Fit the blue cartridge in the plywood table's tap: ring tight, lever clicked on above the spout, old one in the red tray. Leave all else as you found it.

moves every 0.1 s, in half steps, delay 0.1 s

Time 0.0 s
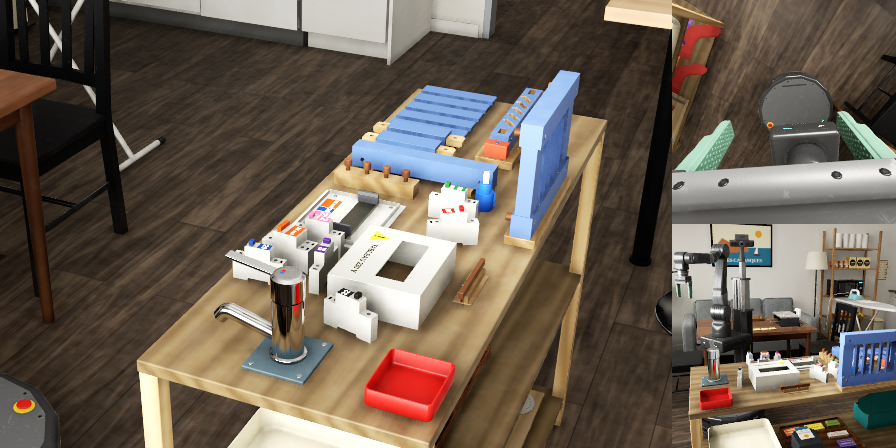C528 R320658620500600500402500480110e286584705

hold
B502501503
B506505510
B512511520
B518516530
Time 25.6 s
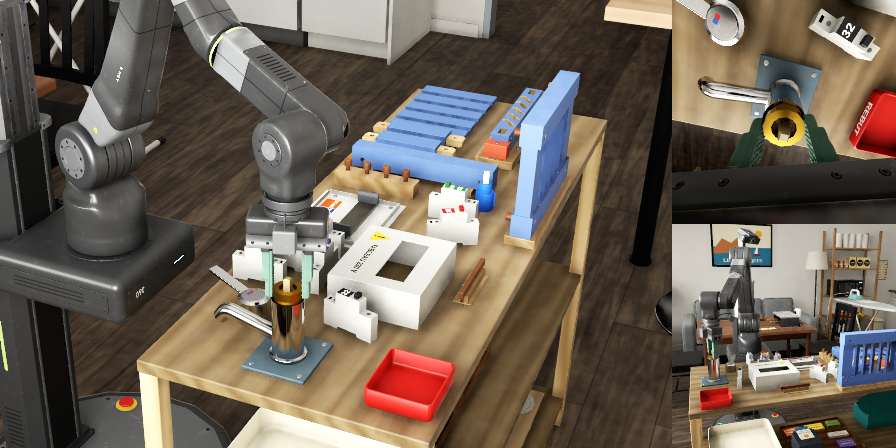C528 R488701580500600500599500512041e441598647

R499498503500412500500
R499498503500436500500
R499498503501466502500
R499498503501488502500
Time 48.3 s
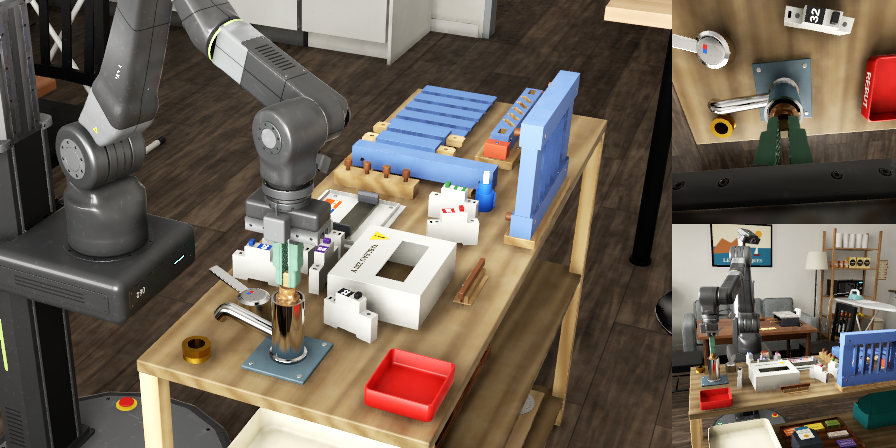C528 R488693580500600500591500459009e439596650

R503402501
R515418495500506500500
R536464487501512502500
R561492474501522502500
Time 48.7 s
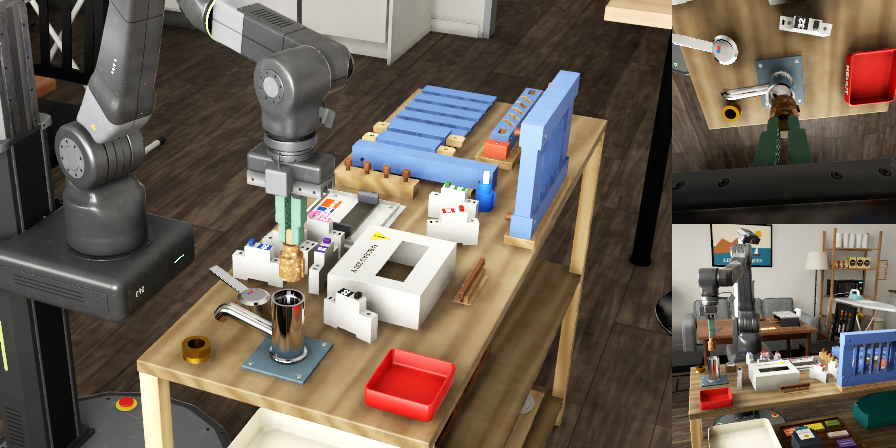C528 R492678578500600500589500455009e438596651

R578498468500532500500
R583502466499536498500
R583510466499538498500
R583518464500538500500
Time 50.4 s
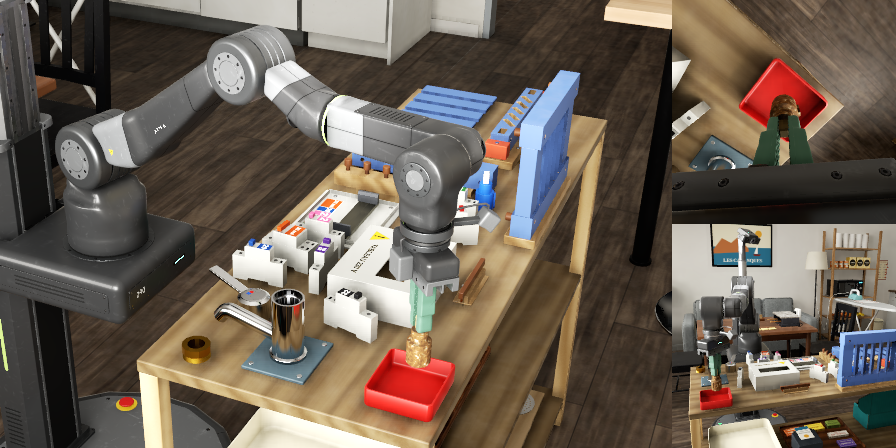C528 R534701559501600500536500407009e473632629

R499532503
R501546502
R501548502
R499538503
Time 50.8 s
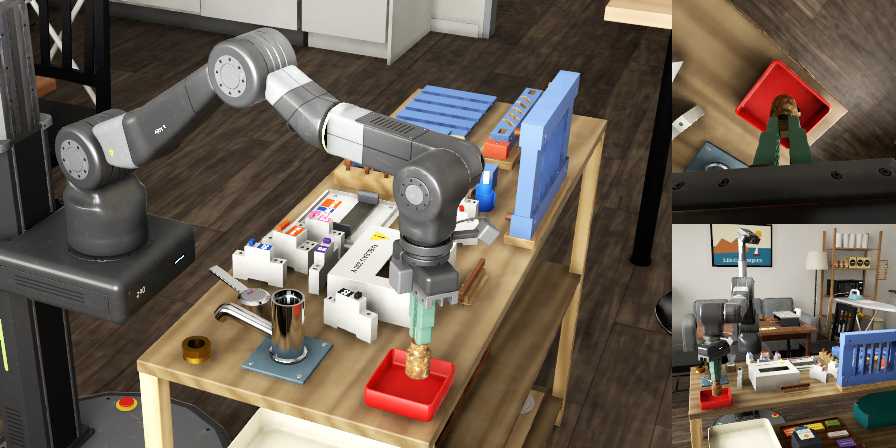C528 R534708559500600500536500407009e474634628

R499522503498500501518
R497508503
R499500503500500500500
hold
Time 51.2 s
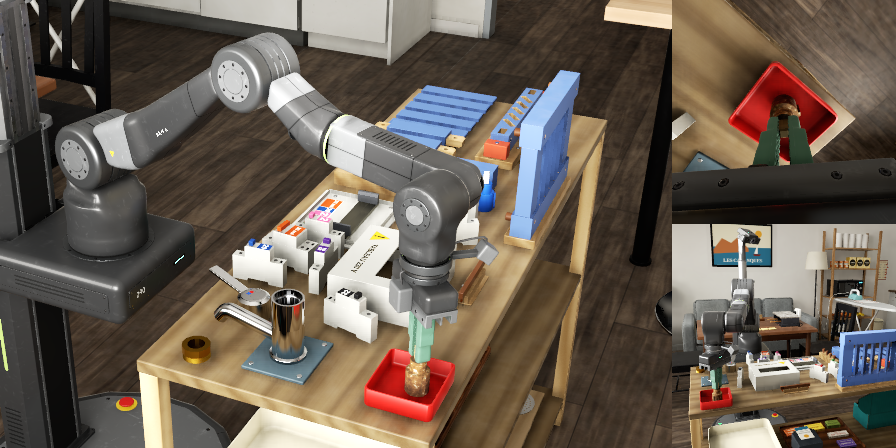C528 R534713560500600500536500407019e474634628

hold
hold
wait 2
R499472503500500500497
R498446507
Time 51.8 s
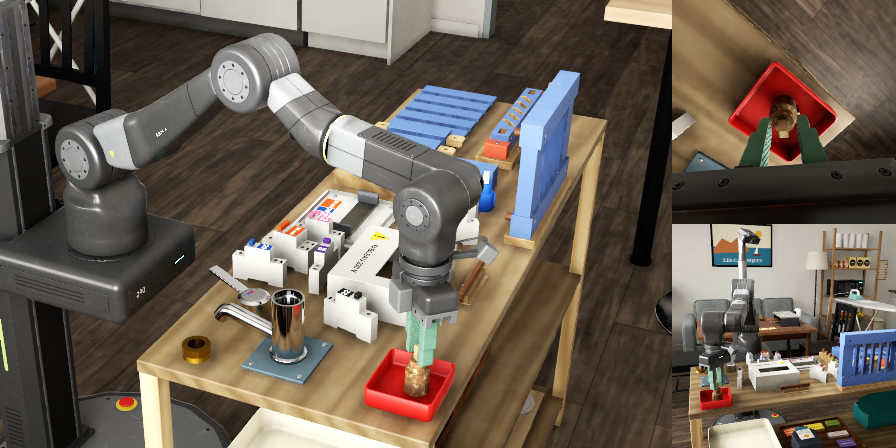C528 R534713560500600500536500407027e474634628

R499436532500498500500
R501442563500494500500
R505454590500494500500
R507472604500494500500
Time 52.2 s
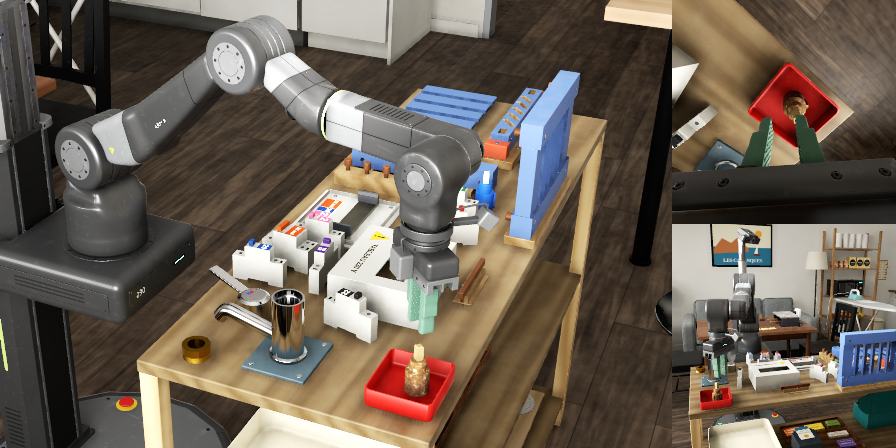C528 R535700568500600500539500408024e471623637

R511484607500494500500
R513490608500494500500
R515492607500494500500
R517494607500494500500
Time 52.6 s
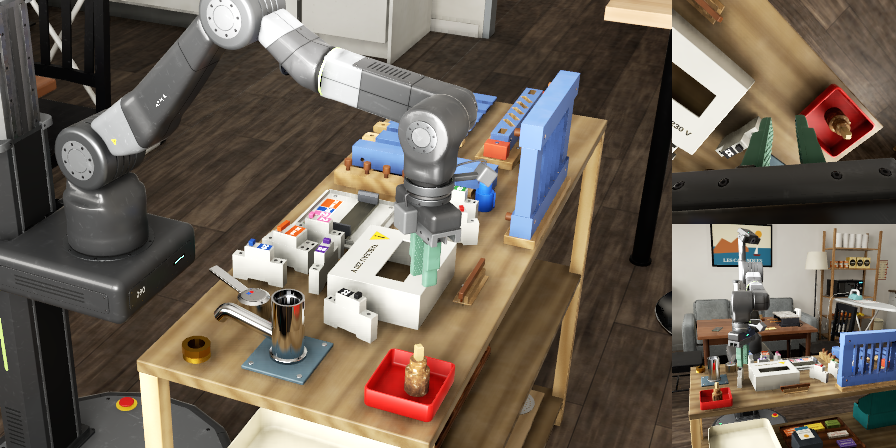C528 R538697591500600500542499409024e468613650

R517496607501492502500
R519500606501492502500
R521500605502494499500
R521500605502494499500
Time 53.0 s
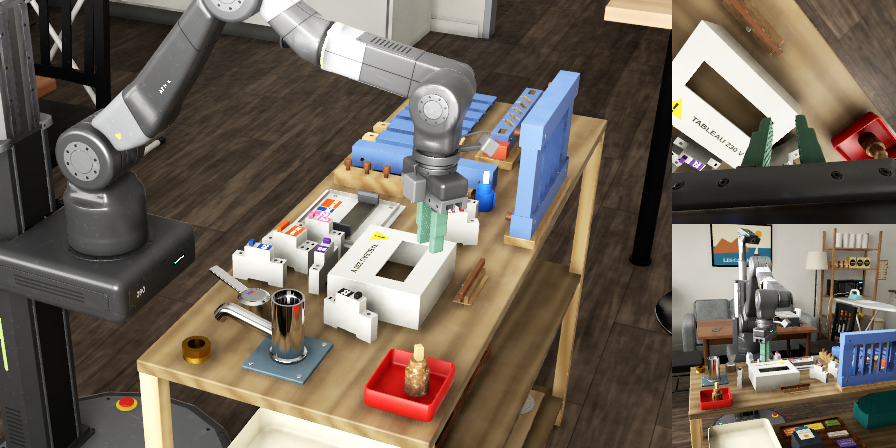C528 R542697614500600499547500412024e467608662

R521500605500494500500
R524504604500494500500
R526504603502494499500
R526504603502494499500
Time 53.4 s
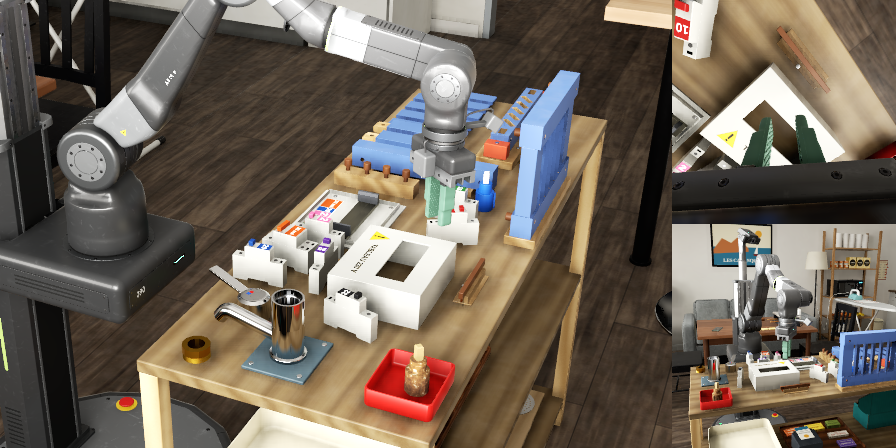C528 R548698637500600500551500414024e468607672

R528502602500494500500
R530504602500494500500
R532506601502494499500
R534506600502492499500
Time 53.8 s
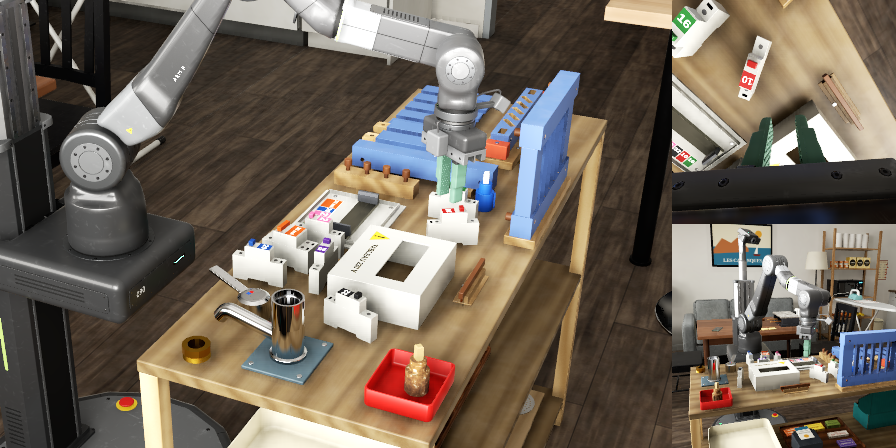C528 R555699660500600500555500417024e471608682

R536506600500492500500
R540506598499494498500
R541506596502494499500
R545506595502494499500
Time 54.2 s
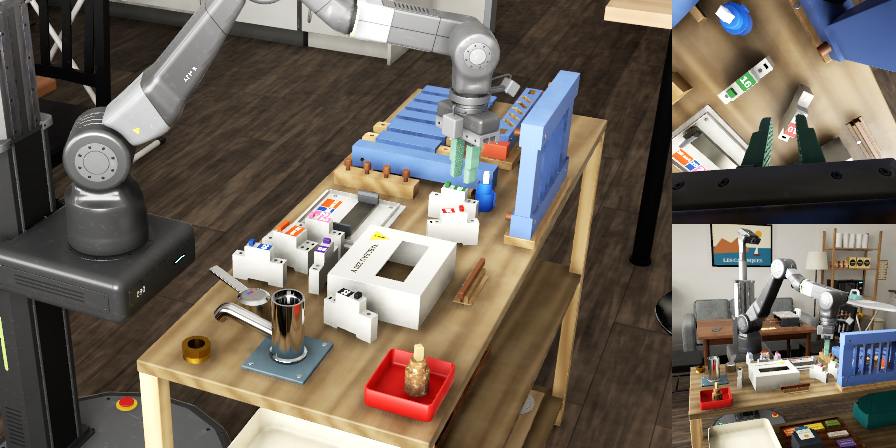C528 R564700681500600499559500419024e477614692

R549508591500494500500
R549508584500494500500
R539504562502496499500
R525502540501496497500
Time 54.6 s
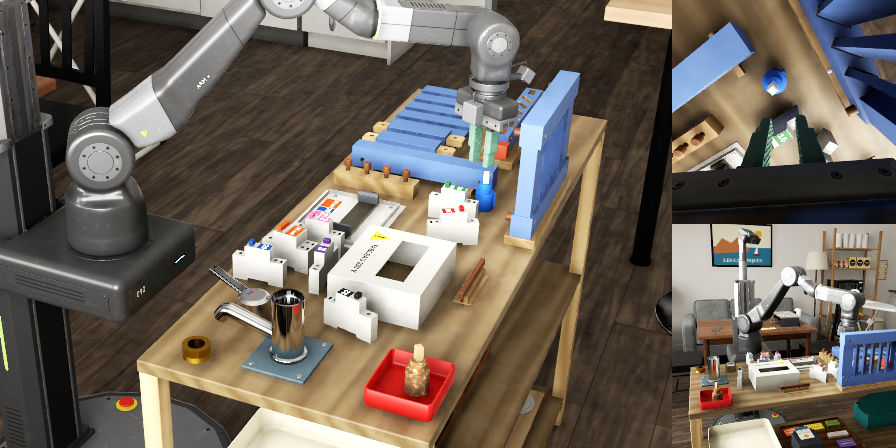C528 R575702701499600499563500422024e485624701

R511498517
R502498506
hold
hold
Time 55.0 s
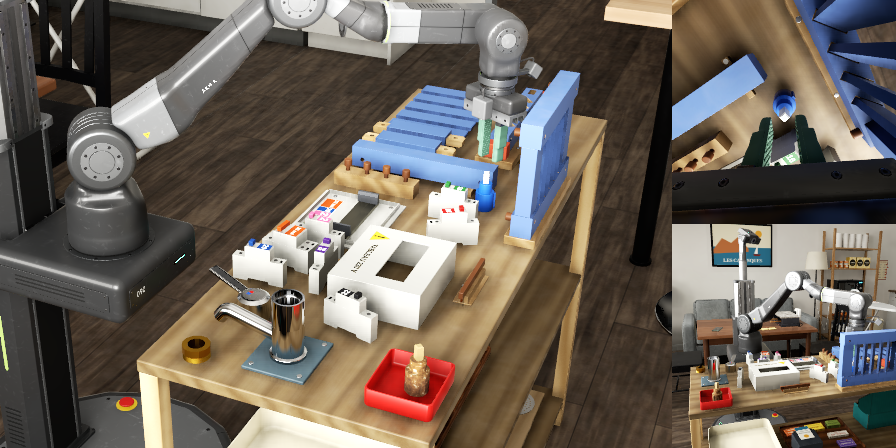C528 R577703704500600500564500423024e486626702

hold
R497498497
R496498495
R496496495
hold
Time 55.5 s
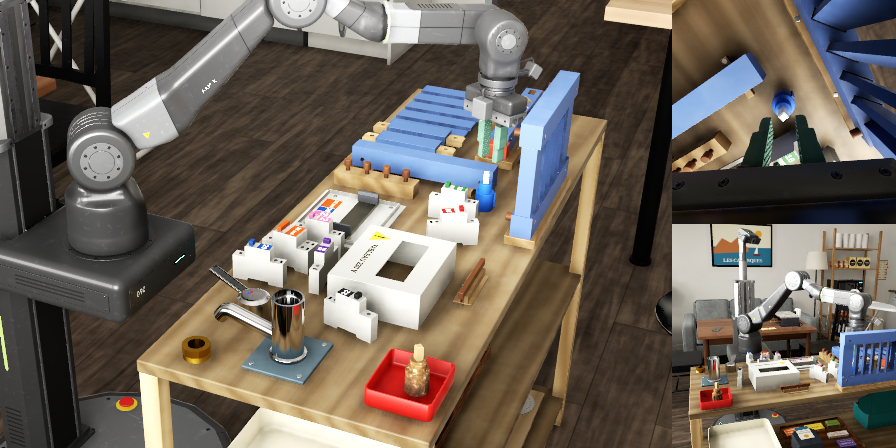C528 R577703704500600500564500423024e486626702

R497498499
hold
R497498499500498500500
R495500498500478500500
R491502499500454500500
R491506499500438500500
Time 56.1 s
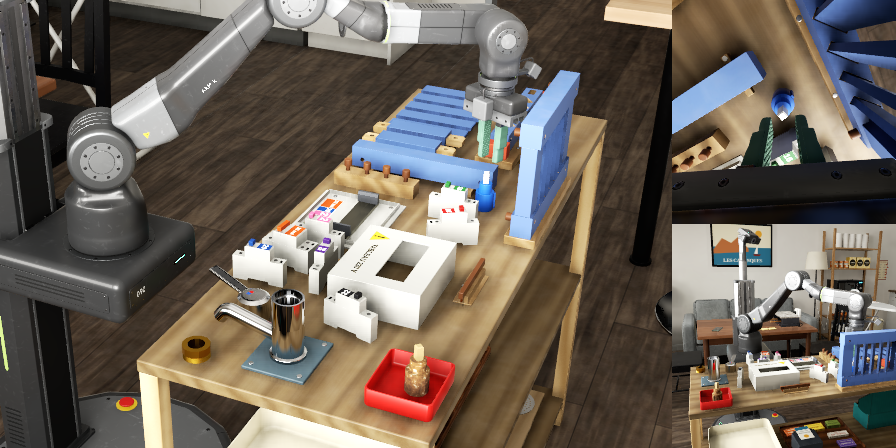C528 R577703703500600500572500431024e485625702

R493508498500430500500
R495522498500438500500
R497536499500454500500
R497544499500474500500
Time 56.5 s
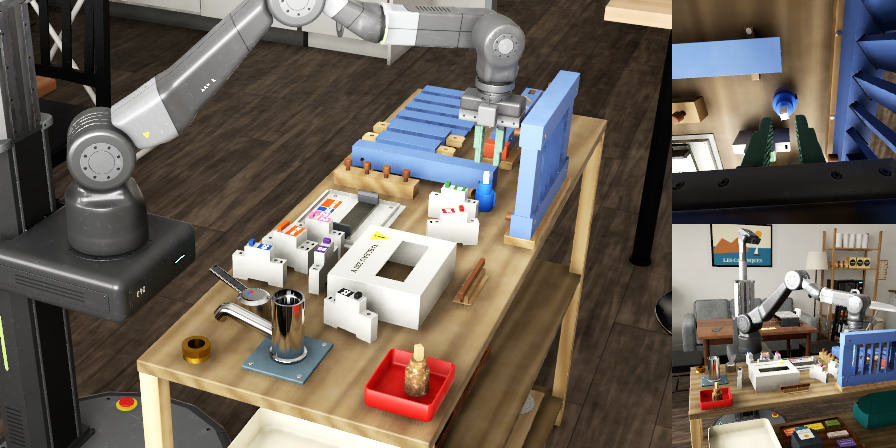C528 R576707703500600500596500471024e486626702

R497540499500490500476
R496522499
R498506501
hold
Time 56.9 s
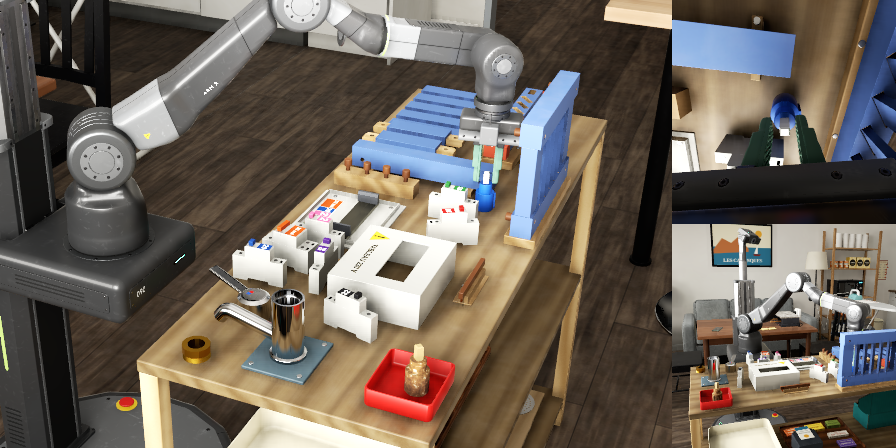C528 R576714703500600500598500478009e487628702

hold
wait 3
R497470499
R497442499
R497414499
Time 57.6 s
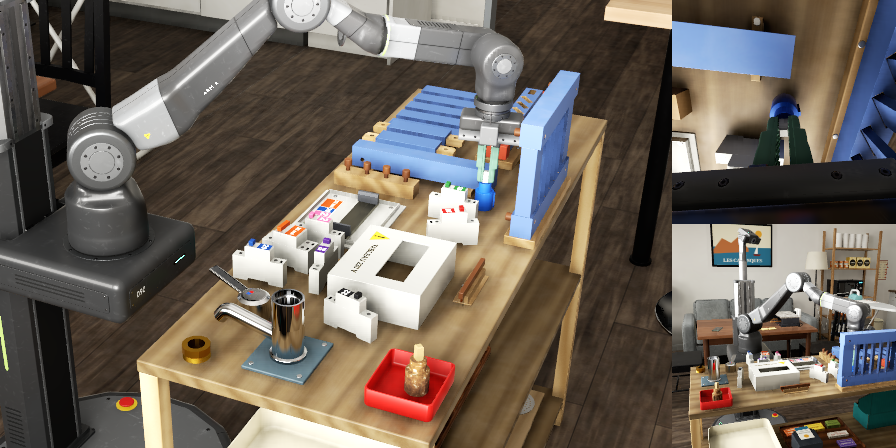C528 R576710704500600500598500478009e486626702

R497398497
R496392495
R490394489
R476406468500502500500
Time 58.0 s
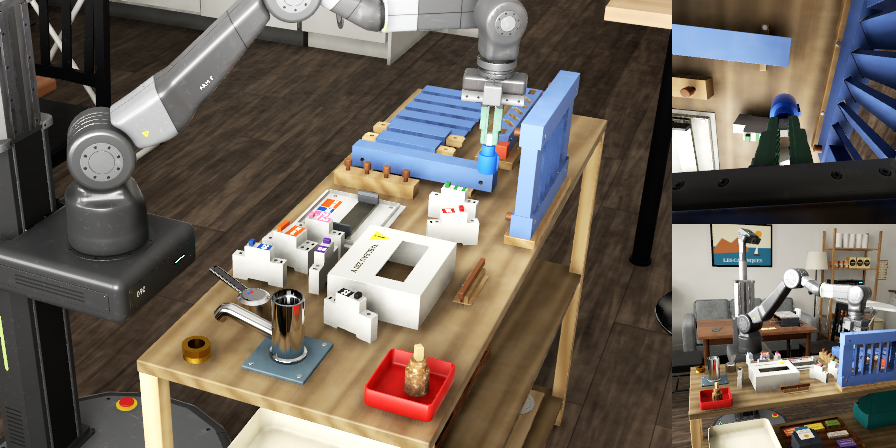C528 R576689703500600500598500478009e483621701

R460420447502504499500
R449440429502504499500
R442454421500504500500
R441468417498504501500
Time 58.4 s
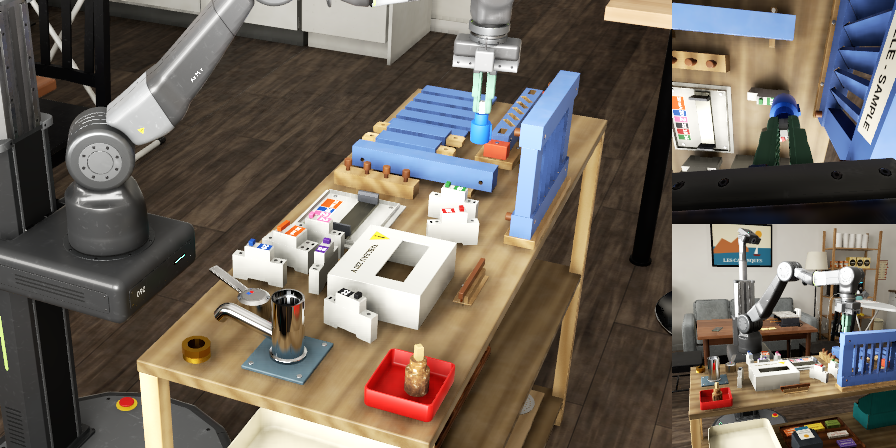C528 R567674691500600501597500476009e472610693

R438476416498504501500
R437484414500504500500
R437488412500504500500
R437492412500504500500
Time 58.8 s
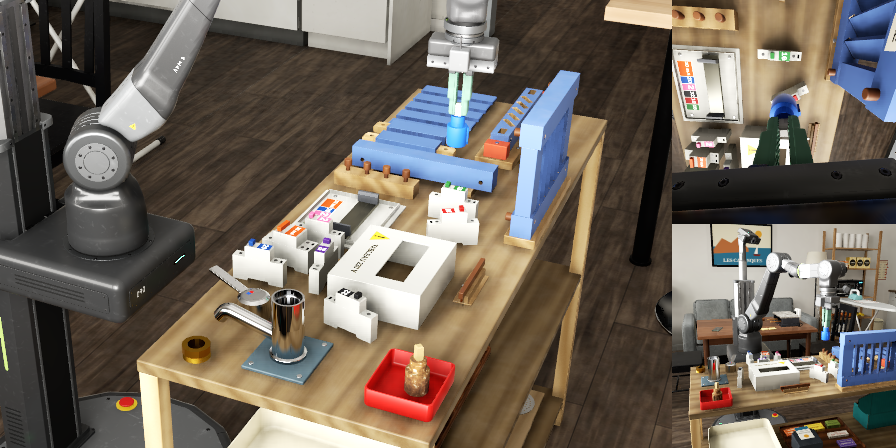C528 R554669673500600500596500473009e461601685

R437494412500504500500
R437498412500504500500
R437500412498504501500
R437502412498504501500
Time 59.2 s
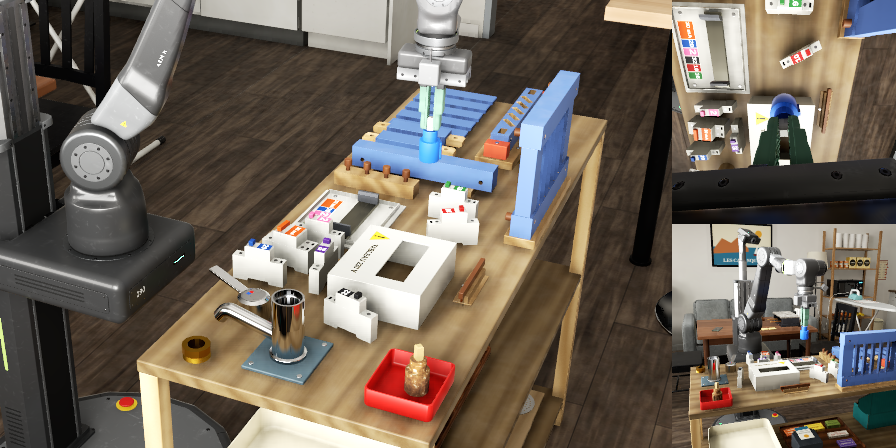C528 R540669654501600501595500470009e451596679

R437504414500504500500
R437506414501504502500
R437506414498504501500
R437508414498504501500
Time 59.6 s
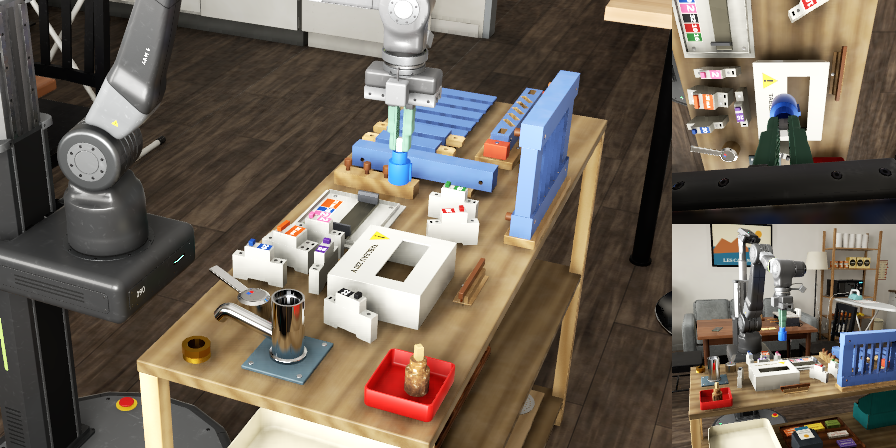C528 R527670635500600501594500467009e444593673

R437510414500504500500
R437512414500504500500
R438514416498504501500
R438514416498504501500
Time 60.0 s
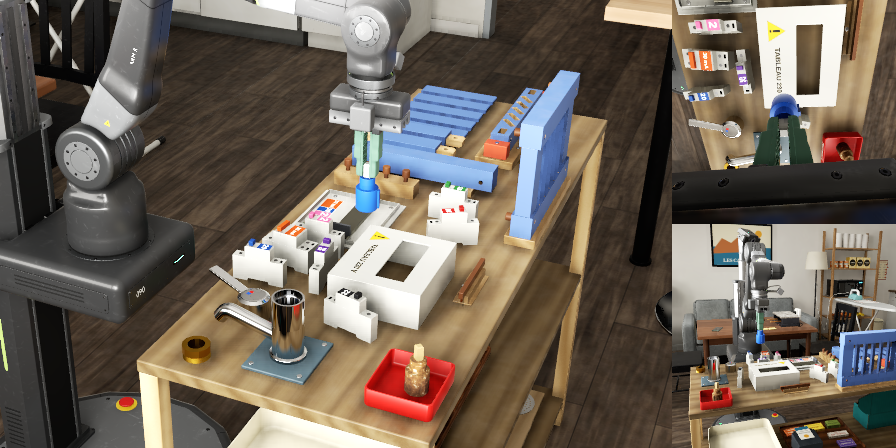C528 R513673616500600500593500464009e439592667

R438516416500504500500
R438518416500504500500
R438520416498504501500
R441522417498504501500
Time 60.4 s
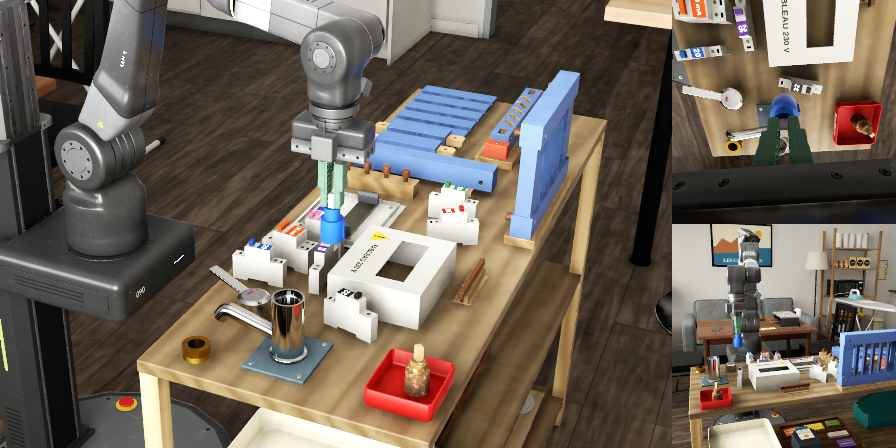C528 R500677597500600501592500461009e437593659

R442524421500504500500
R452524438
R467522456
R484510480
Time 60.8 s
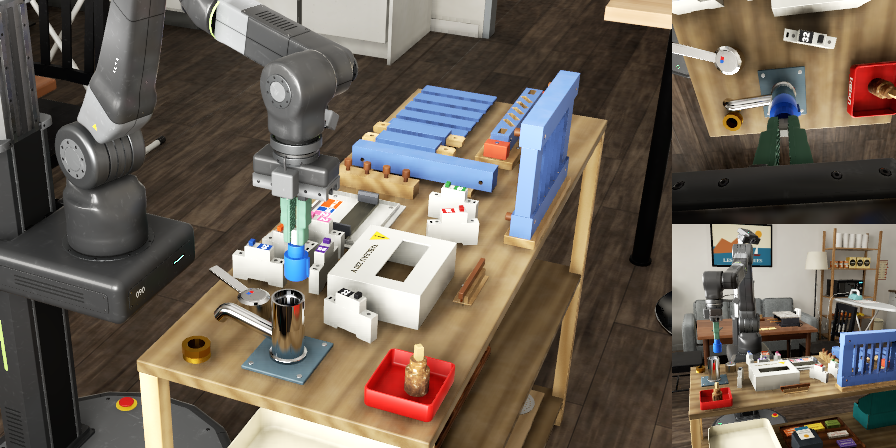C528 R489683582500600501591500459009e437595652

R494502496
hold
hold
hold
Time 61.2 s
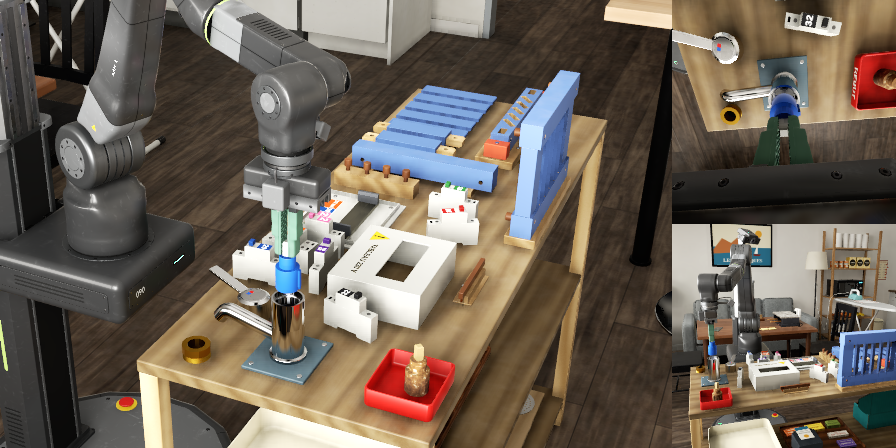C528 R488684580500600500591500459009e437595651

hold
R499498504
R500498506
hold
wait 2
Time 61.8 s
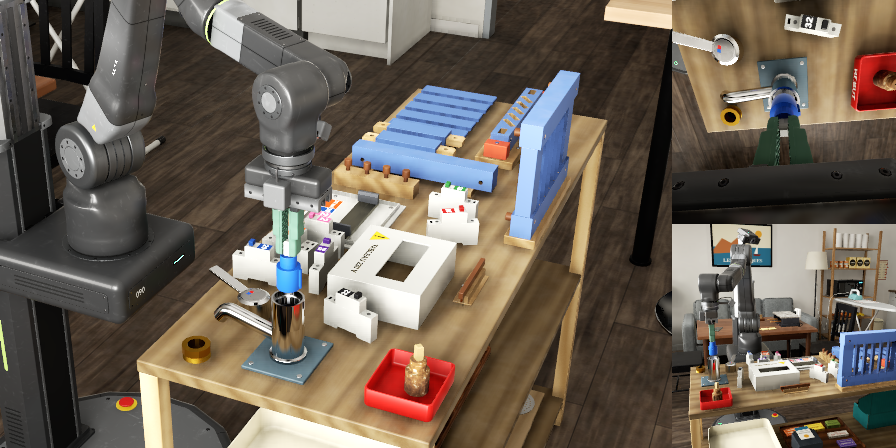C528 R488684580500600500591500459009e437595651

R496514501
R496528501
R496532501
R499526503
R499524503
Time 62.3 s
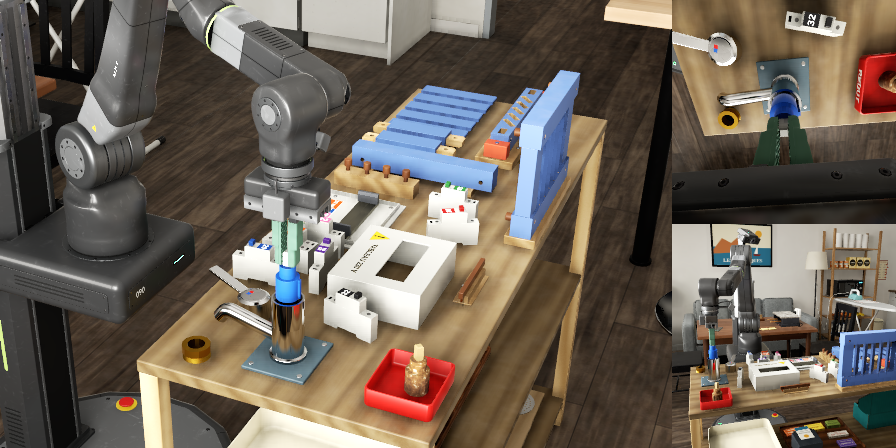C528 R488690580500600501591500459009e438596650

R499520503
R499512503
hold
hold
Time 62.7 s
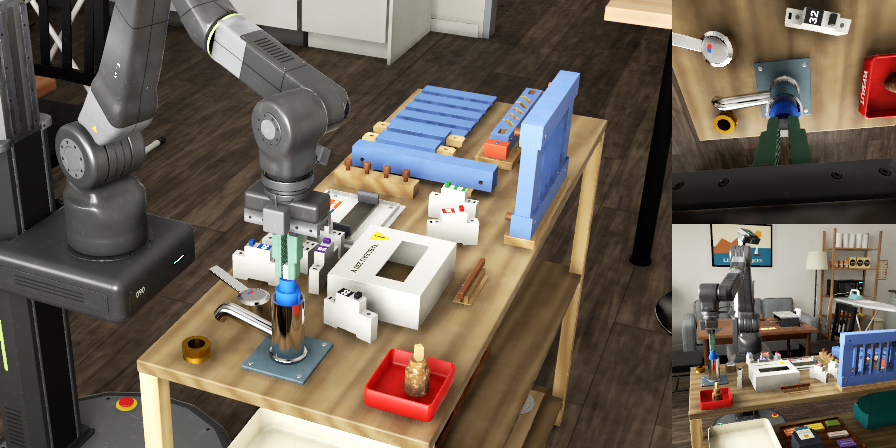C528 R488693580500600500591500459009e439597649

hold
R499510503
R499522503
R499528503
R499524503500500500518
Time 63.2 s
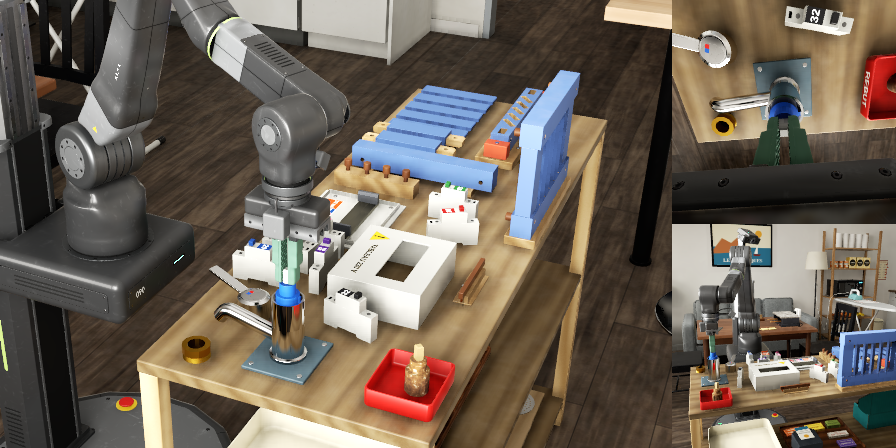C528 R488697580500600500591500459009e440598648

R499514503
hold
hold
hold
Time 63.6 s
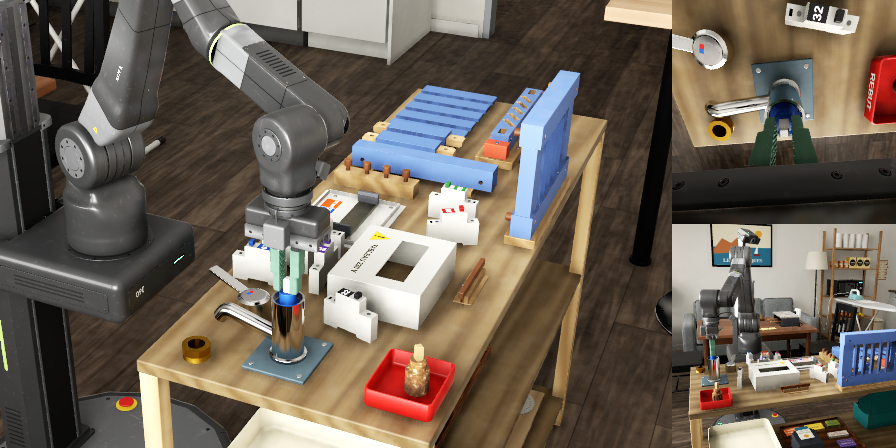C528 R488700580500600500591500459027e441598648

hold
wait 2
R498472501500500500529
R492450503
R467448503499492498500
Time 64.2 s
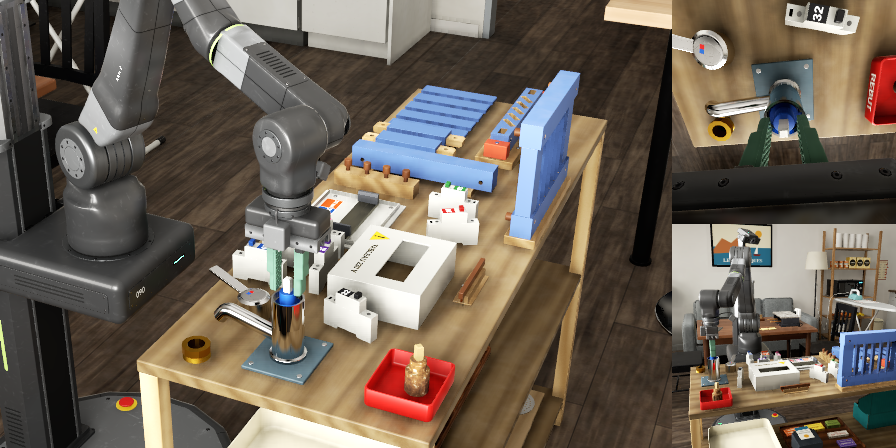C528 R488696580500600500591500459027e439597649

R439462503500482500500
R415488501500476500500
R403516501500472500500
R403540503500470500500
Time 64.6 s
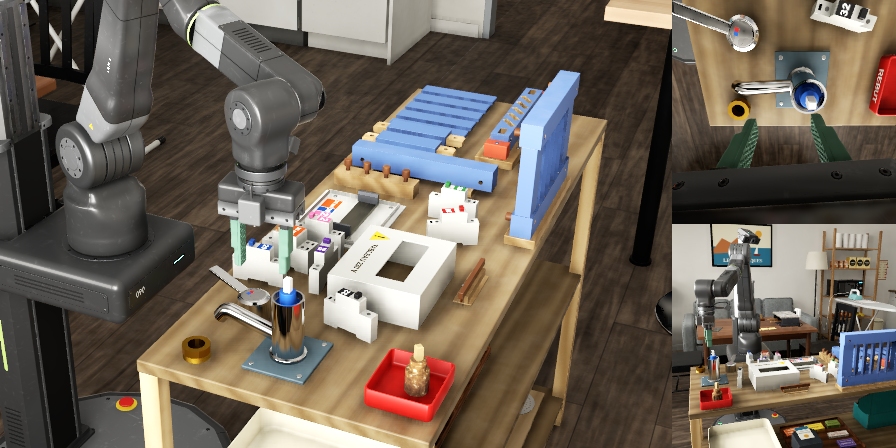C528 R474691580500600500596500472056e430592653

R413556501498470501500
R432574501498470501500
R449584501500472500500
R471574502501480502500
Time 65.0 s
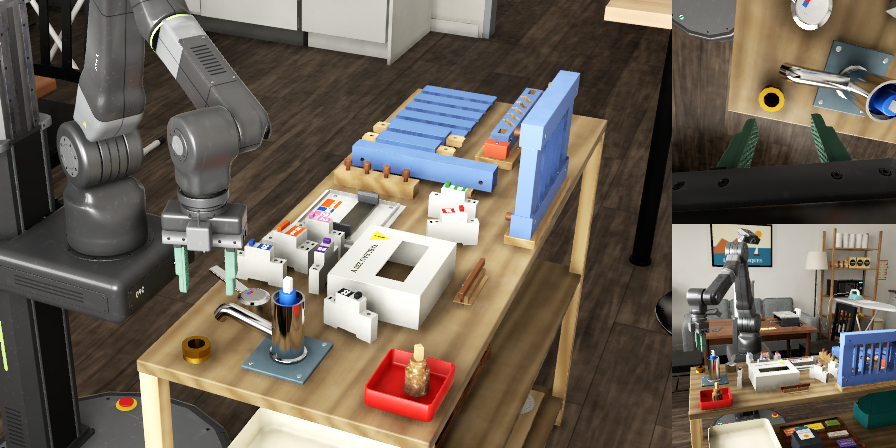C528 R457705580501600500600499495056e427593649

R488552502501490502500
R497526503498496501500
hold
hold
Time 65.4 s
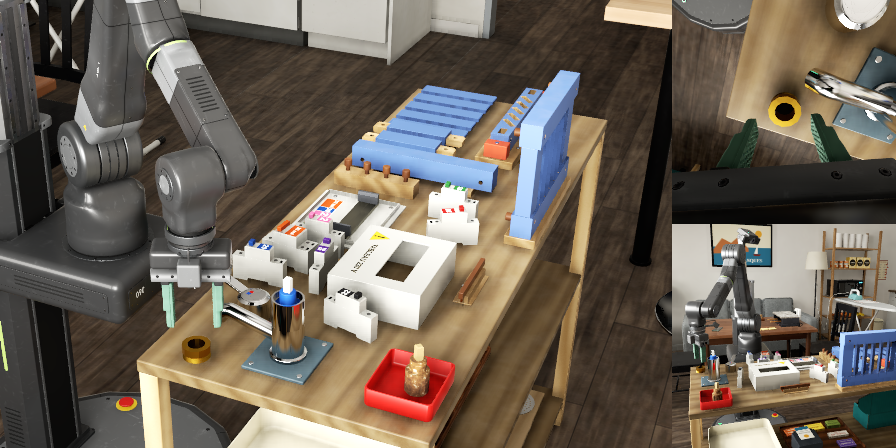C528 R454715580500600500600500502056e429595646

R501498502500500500500
R501500502500500500497
R501512502
R501528502500498500500
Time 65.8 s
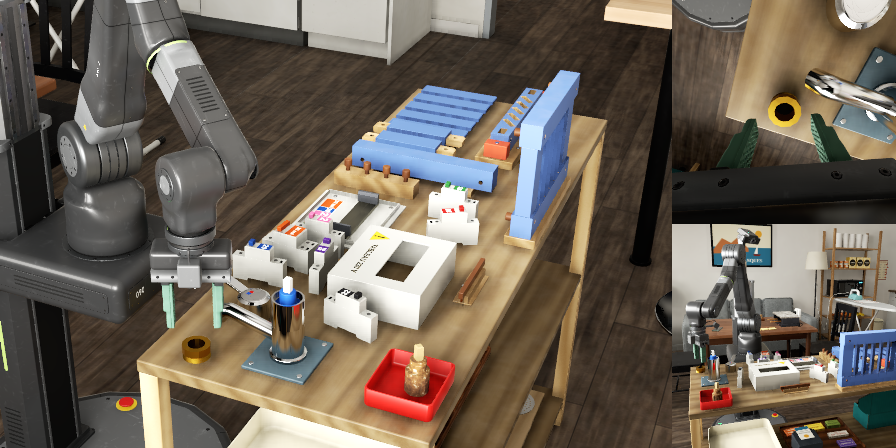C528 R454716580500600500600500502053e430595645

R501540502
R499544503
R499538503
R499526503
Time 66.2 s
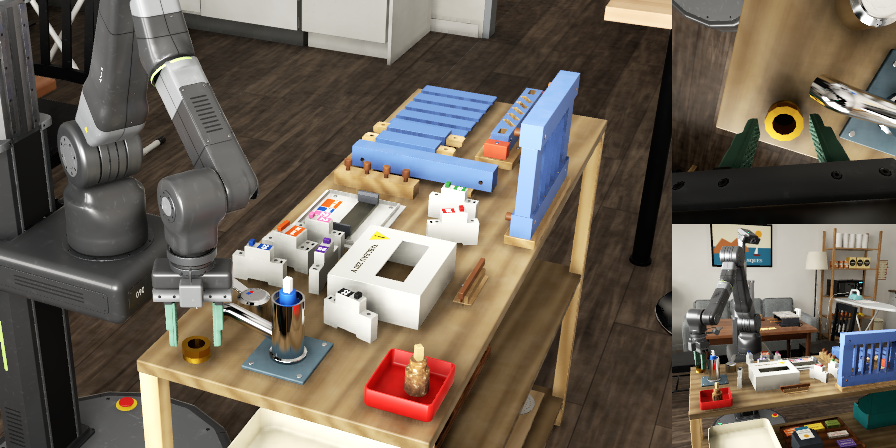C528 R454725580500600500600500503053e433598640

R499512503
hold
hold
R501498502500500500460
R501500502500500500460
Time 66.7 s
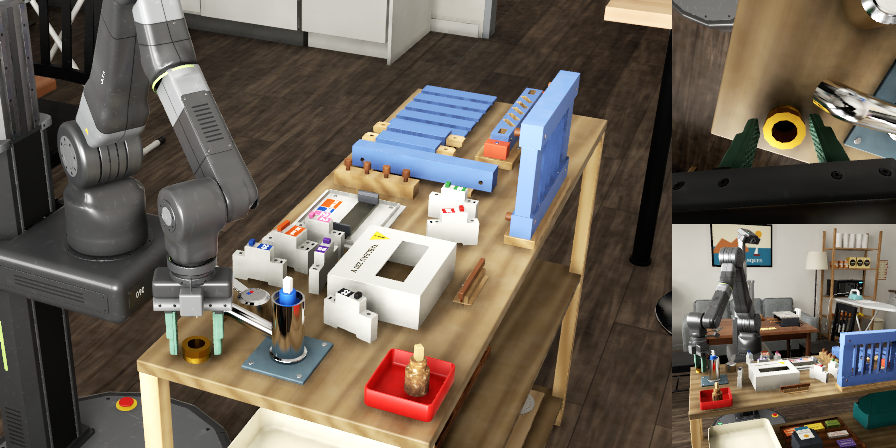C528 R454726580500600500600500503053e434599639

R499500503500500500460
R499498503
R498498501499500498460
R500498500499500498490
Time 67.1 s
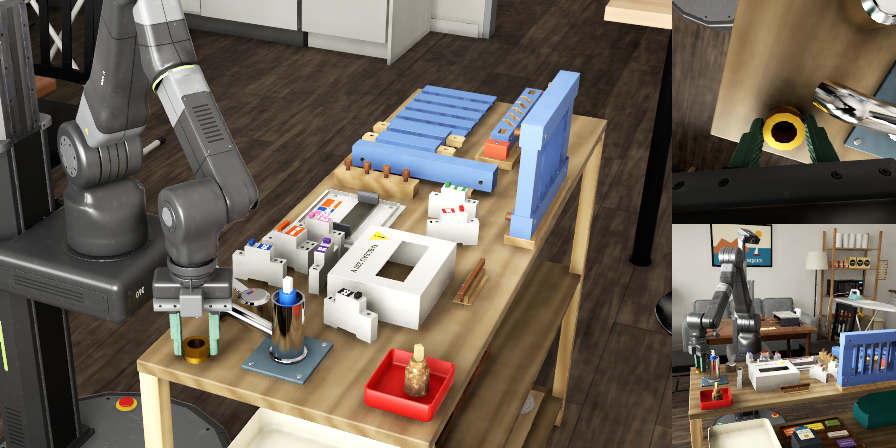C528 R454727580500600500600500503041e434599639

R499498503500500500490
R499498503500500500490
hold
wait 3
R501470502
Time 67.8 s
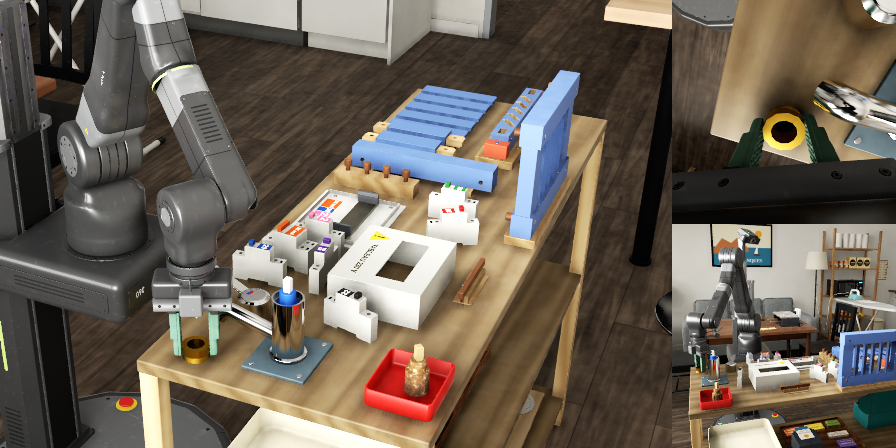C528 R454727580500600500600500503041e433599639

R503440501500496500500
R510414503500484500500
R520402503500474500500
R535400502500468500500
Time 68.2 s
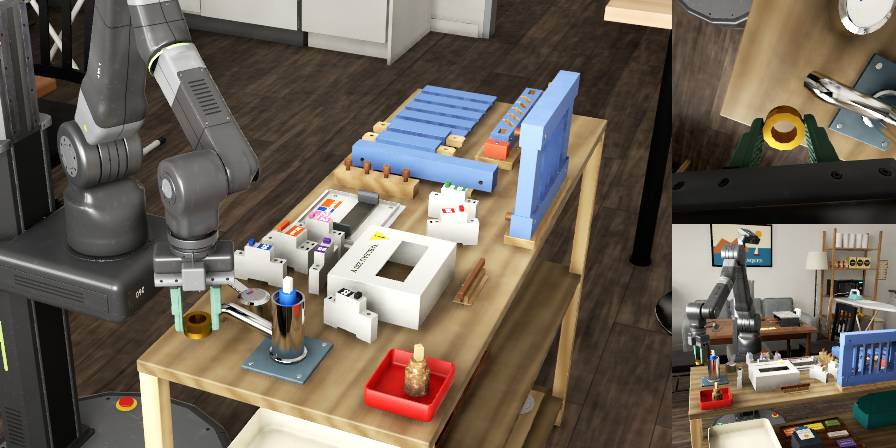C528 R457710580500600500599500514041e429594648

R549406501500464500500
R566416502500464500500
R579428501500464500500
R590444502500464500500
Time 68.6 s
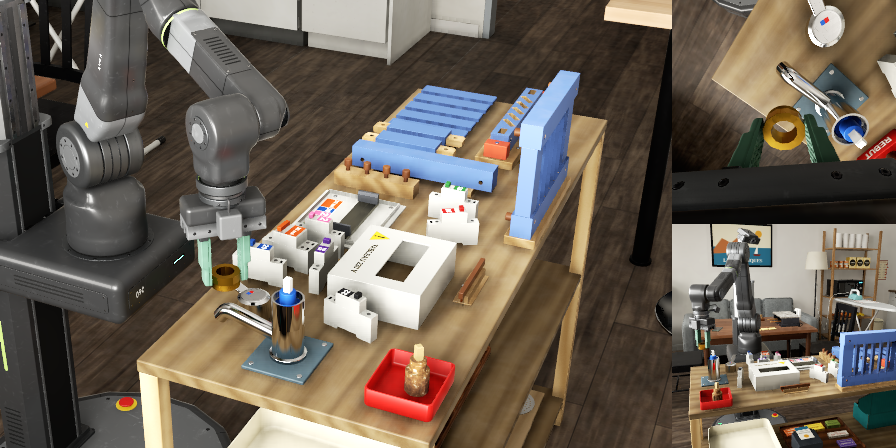C528 R470692580500600500592500540041e430592653

R592458503500466500500
R575482503500476500500
R552502503499486498500
R526508501499492498500
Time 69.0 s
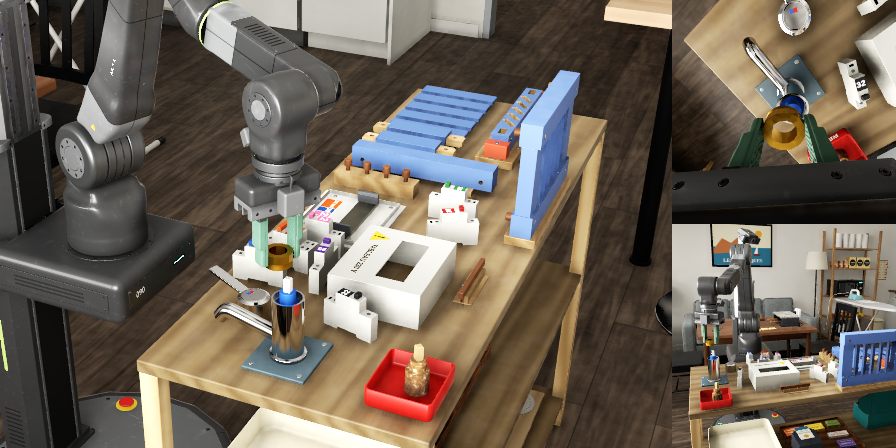C528 R487687580500600500582500557041e437595651

hold
R499498503
hold
R499502503
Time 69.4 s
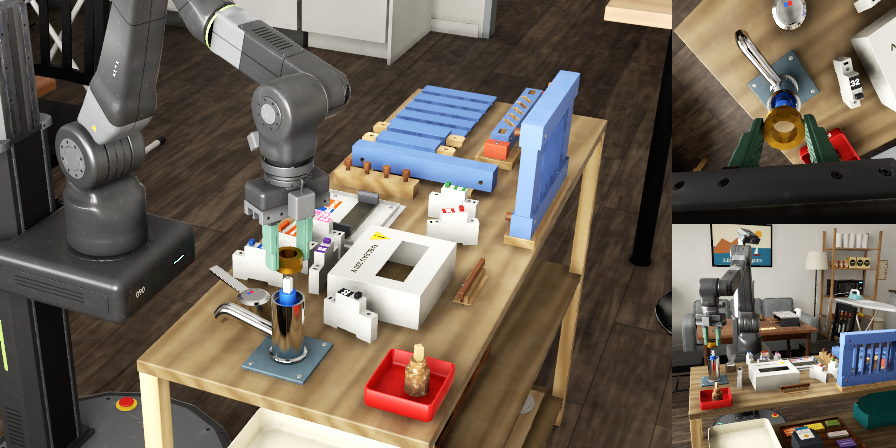C528 R488688580500600500581500558041e438595651

R498522501
R497542503
R497546503
R499540503
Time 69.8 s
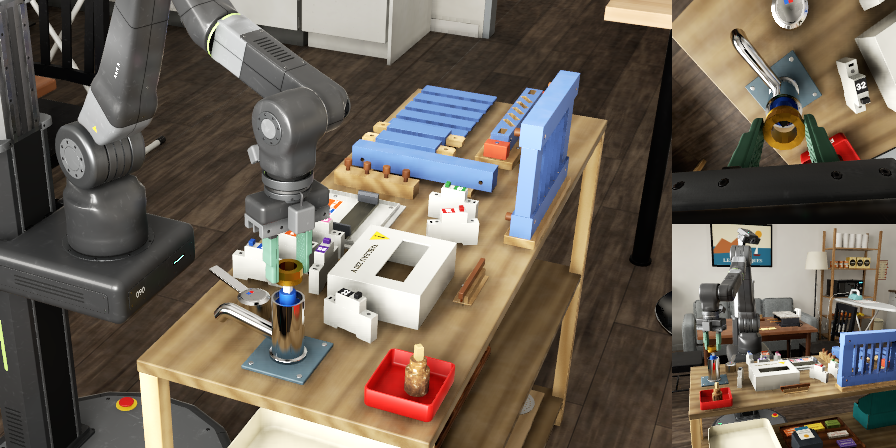C528 R488696580500600500581500558041e440597649

R499534503
R499526503
R499514503
hold
